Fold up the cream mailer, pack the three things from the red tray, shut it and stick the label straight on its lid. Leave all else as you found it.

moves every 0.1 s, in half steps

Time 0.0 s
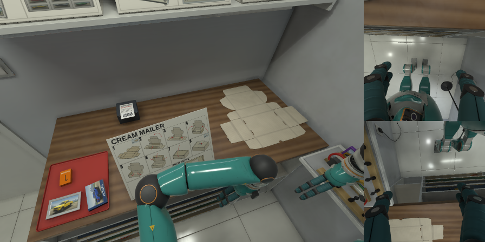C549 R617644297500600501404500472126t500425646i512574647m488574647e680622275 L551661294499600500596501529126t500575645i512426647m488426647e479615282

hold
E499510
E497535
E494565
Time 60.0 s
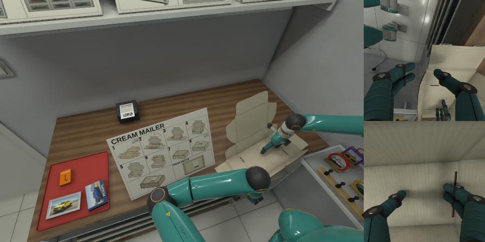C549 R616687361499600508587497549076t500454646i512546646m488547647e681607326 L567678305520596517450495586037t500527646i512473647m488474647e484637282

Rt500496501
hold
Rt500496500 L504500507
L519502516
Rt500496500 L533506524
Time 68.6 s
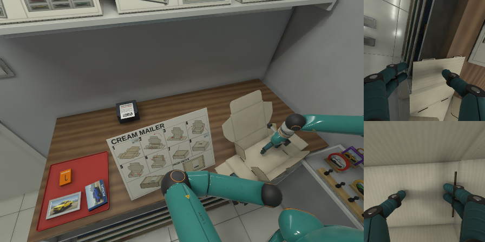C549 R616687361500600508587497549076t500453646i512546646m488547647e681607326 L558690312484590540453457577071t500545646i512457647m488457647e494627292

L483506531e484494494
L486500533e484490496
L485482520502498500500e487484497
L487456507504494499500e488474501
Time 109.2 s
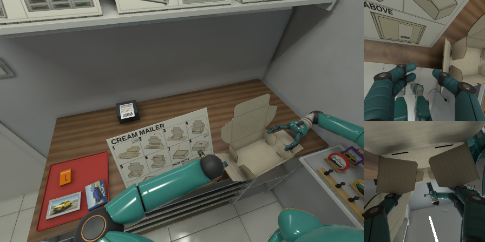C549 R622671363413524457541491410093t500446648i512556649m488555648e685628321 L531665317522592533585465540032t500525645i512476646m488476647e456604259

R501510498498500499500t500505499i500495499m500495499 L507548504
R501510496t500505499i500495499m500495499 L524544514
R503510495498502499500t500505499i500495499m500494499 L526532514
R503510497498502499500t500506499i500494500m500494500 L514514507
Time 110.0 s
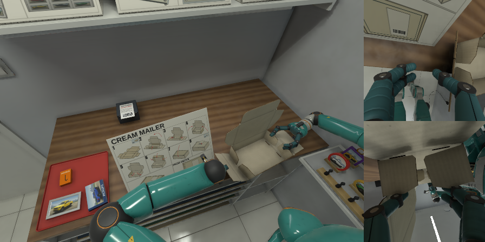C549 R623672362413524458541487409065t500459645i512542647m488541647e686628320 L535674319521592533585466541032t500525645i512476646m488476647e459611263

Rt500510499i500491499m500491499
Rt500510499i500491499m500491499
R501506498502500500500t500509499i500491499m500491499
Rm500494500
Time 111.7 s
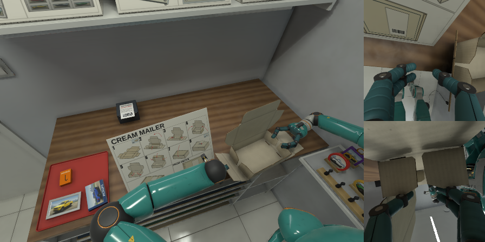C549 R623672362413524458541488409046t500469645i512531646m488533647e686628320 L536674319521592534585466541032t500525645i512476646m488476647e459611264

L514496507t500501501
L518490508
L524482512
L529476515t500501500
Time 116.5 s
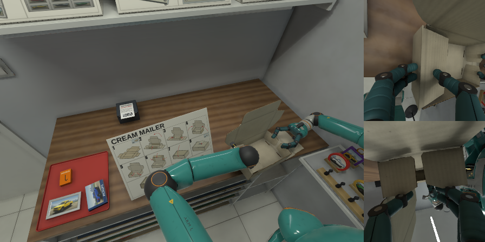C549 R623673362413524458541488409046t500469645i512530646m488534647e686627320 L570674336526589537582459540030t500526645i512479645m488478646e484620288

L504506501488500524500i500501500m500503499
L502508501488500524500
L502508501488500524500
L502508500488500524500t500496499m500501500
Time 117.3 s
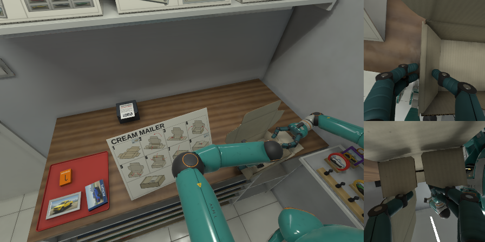C549 R623673362413524458541488409046t500469645i512530646m488534647e686628320 L570678335492595530590494543026t500523644i512480645m488480645e503611298

L508524492517498525500
L506524492519500518500
L504526491523500511500
L501526489524500506500t500496500i500502500m500502500
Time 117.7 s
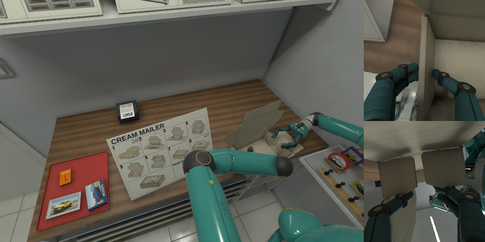C549 R623673362413524458541488409046t500469645i512530646m488534647e686627320 L571682333481587545590498543026t500523644i512480645m488480645e511612300

L502524491524502504500t500496499
L499516494515502502500t500494499i500503500m500503500
L497508495t500493498i500503499m500504499
L495506497t500492498i500504499m500504499
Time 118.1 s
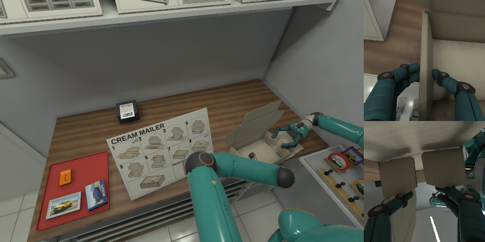C549 R623673362413524458541488409046t500468645i512530646m488534647e686627320 L571684333480582553591495542022t500523645i512483645m488484645e513614300

L495506497t500491498
Lt500490497i500503499m500503499
Lt500489497m500504499
Lt500488496i500503499
L495500497i500504499m500505499
L495492497t500487496
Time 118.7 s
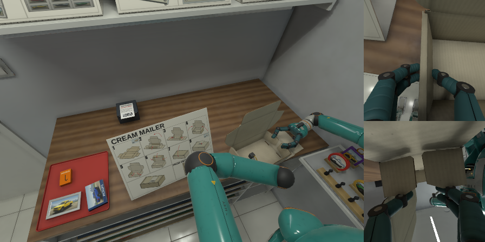C549 R623673362413524458541488409047t500468645i512531646m488534647e686628320 L571684332480583553591495542021t500522645i512484645m488484645e512614300

L496488499t500485495i500507498m500507497
L496486501t500485495i500508498m500508497
L496490501t500484495m500510497
Lt500483494i500509497m500510497
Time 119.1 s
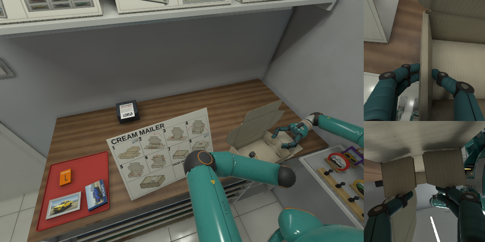C549 R623673362413524458541488409047t500468645i512531647m488534647e686627320 L571681332480583552591496542020t500521645i512485645m488484645e512612300

Lt500482493i500509497m500511496
Lt500481492i500510496m500512495
hold
Lt500479492i500511496m500513495
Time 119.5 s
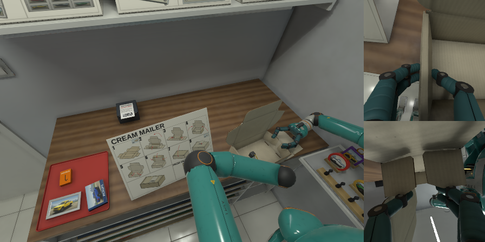C549 R623673362413524458541488409047t500468645i512531647m488534647e686627320 L571681332480583552591496542019t500521645i512485645m488485645e512612300

hold
Lt500478491i500512496m500514495
Lt500478490i500513495m500515494
hold
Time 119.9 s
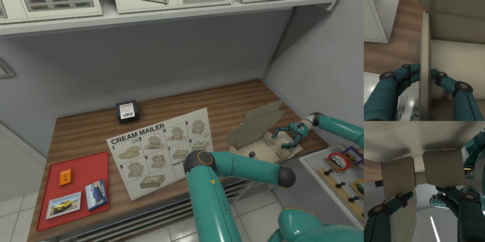C549 R623673362413524458541488409047t500468645i512531647m488534647e686628320 L570681332479583552591496542016t500519644i512486645m488485645e512612300

Lt500477489i500515494m500517493
Lt500478490i500516494m500517493
Lt500481492i500514495m500516494
Li500514494m500516493
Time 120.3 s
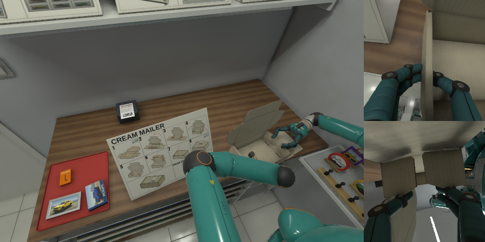C549 R623673362413524458541488409047t500468645i512531647m488534647e686628320 L570681332479583552590496542004t500511642i512490644m488489644e511612300

Lt500484492i500515493m500517492
L505498503t500483491
L505494503t500481490i500518492m500520491
Lt500480490
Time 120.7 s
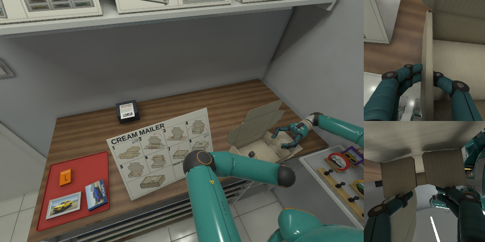C549 R623673362413524458541488409047t500468645i512531647m488534647e686628320 L570681332479583552590496542004t500511642i512490644m488489644e511612300

Lt500480489i500519491m500521490
Lt500479488
hold
Lt500478487i500520490m500522489
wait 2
L505506503
L505512503
L505516503
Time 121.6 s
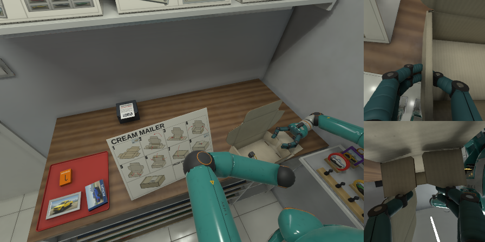C549 R623673362413524458541488409047t500468645i512531647m488534647e686628320 L570682332479583552590496542003t500511642i512491644m488490644e511612300

L505518503
L505518503
L507516502
L507520502
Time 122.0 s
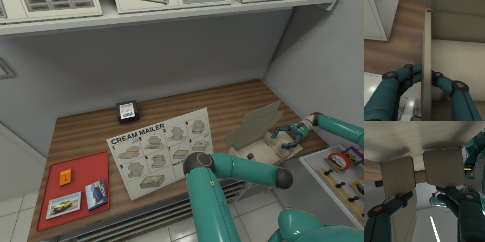C549 R623673362413524458541488409047t500468645i512531647m488534647e686628320 L570684332479582553590496543003t500510642i512490644m488490644e512614300

L507524502
L507526502t500477487i500519491m500520491
hold
hold
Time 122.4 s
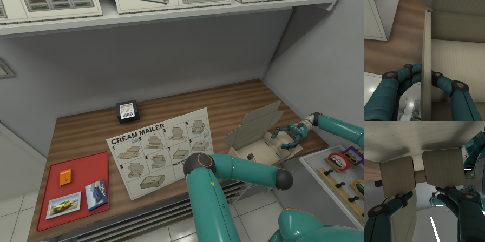C549 R623673362413524458541488409047t500468645i512530647m488534647e685628320 L570685332479582553590496543003t500510642i512490644m488490644e512615300

hold
L505528503
L507532502
hold
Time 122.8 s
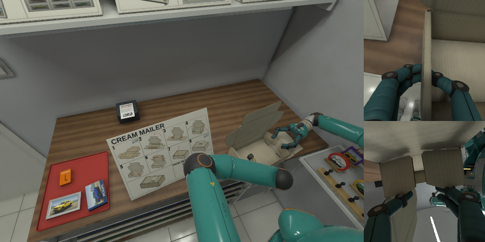C549 R623673361413524458541488409047t500468645i512530646m488534647e685628320 L570685332479582554590496543003t500510642i512490643m488489644e512615300

hold
hold
R493512496 L502522501
R483510492 L500514500
R479508489 L498506499
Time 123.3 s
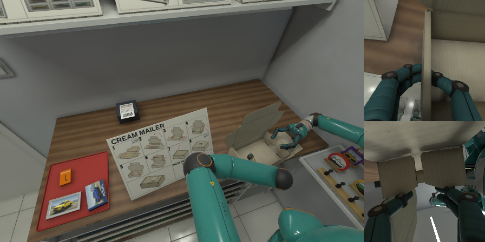C549 R621673361413524458541488409046t500468645i512529646m488534647e686627320 L570685332479582553590496542003t500510642i512490644m488489644e511615300

R478504487 L495500497
R487488491 L496500499
R497470495
R498456499
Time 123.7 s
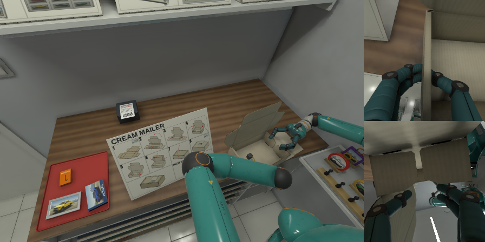C549 R618669359413525458541488409050t500466645i512533647m488534647e689625319 L569684332480583552591496542003t500510642i512490644m488490645e510614300

R501460498502500500500t500497501i500503500m500502500 L498502499t500481490i500515494m500516493
R517474485513506486500 L486504493500502498500t500484492i500512495m500513494
R532488471525512471500t500496500i500504500m500503500 L475504490500504498500
R538494463534516464500 L470502489500504500500
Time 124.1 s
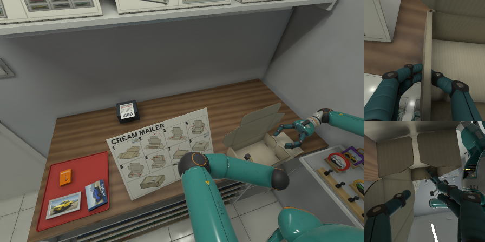C549 R622663356414538465536494407055t500463646i512535647m488535647e698614313 L566684331481583553591495541004t500511643i512490644m488490645e507613299

R538496463536516464500t500497500i500503500m500504500 L470502487500504500500t500481490i500514494m500516493
R539496465534514464500t500498500m500503500 L468504488t500478487i500516492m500518491
R537498466532514465500t500498500i500503500m500503500 L468504490500502500500t500483491i500512495m500514494
R533502469534514464500t500498500m500502500 L468502490500504500500
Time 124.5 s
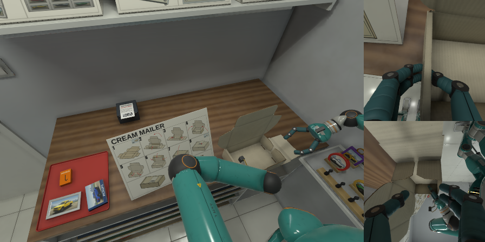C549 R630662349426566488525511404061t500460646i512538647m488539647e709596297 L559684328482582554592495539004t500511643i512490644m488490645e500612297

R530508472534514462500t500497500i500503500m500503500 L468502490t500480489i500515493m500517492
R526520479529512461500t500498500 L469504493498506500500t500477486i500518491m500519490
R519532487527510460500t500497500i500503500m500503500 L474504496500510500500t500476485i500519491m500520490
R516534492527510460500t500498500 L477502500500510498500t500477487i500518492m500520491
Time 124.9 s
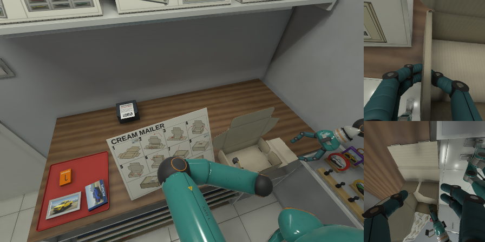C549 R636667345448585512522527406066t500458646i512541647m488541647e712586288 L553684327484582554594495534003t500511642i512490644m488490645e492611294

R516532492527510462500 L480502501500512498500t500482490i500514494m500516493e472486487
R518534491526510464500t500499500i500502500m500502500 L486502502t500479489i500516493m500518492
R519536493525510462500t500499500 L496502499500504500500t500476486i500518491m500520490
R514526497521508470500 Lt500475485i500519491m500521490
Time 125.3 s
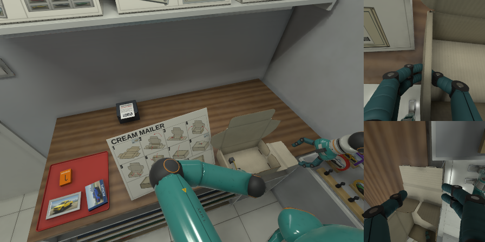C549 R641674344475591533525539412070t500456646i512543647m488543647e712588289 L550684327488583555596495528003t500511643i512491644m488490645e488609292

R504510501511506487500 Lt500477487i500518492m500520491
Lt500482490i500514494m500516493
Lt500483492i500513495m500514494
hold
Lt500483491i500513494
Lt500480489i500515493m500517492
